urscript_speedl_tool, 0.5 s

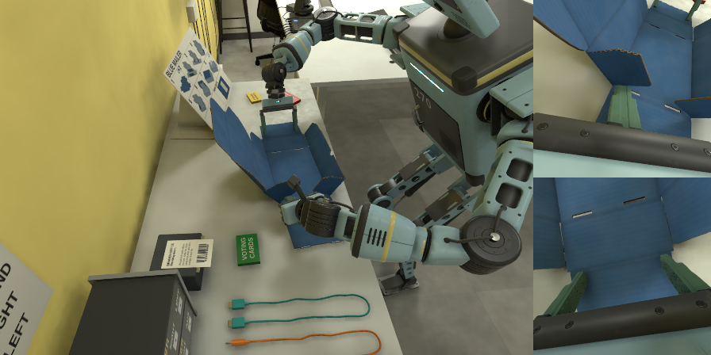R 31 709 969, 9 85 -51, -98 0 -18, 106. L 45 676 588, -30 57 76, 93 -1 38, 0. Base. Camera 1527, -2 70 71, 100 3 0

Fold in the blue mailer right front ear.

speedl(in_tool([0.000, 0.000, 0.000, 0.00, 0.00, 0.00]), a=5) # right
rq_move(9) # right
speedl(in_tool([-0.011, 0.017, -0.054, -0.72, -0.48, 0.65]), a=5) # left
rq_move(111) # left
set_base([0.000, 0.000, 0.000])
